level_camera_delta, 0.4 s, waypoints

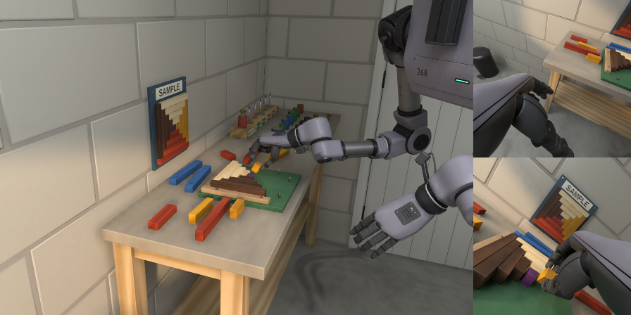R 78 468 1171, -40 90 17, -84 -44 32, 17, tips 15 27 125, 22 60 125, 5 58 126, -12 42 56, -28 40 52. L 334 457 775, 2 75 66, 91 -29 30, 96, tips 15 12 123, 26 -105 124, 5 -106 125, -16 -106 122, -40 -102 103. Base. Camera 1387, 1 36 93, 100 -2 0

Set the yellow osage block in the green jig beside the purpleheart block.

R502526503501498504485t501513496i499494498m500492497r500500501l500500501 L500500500
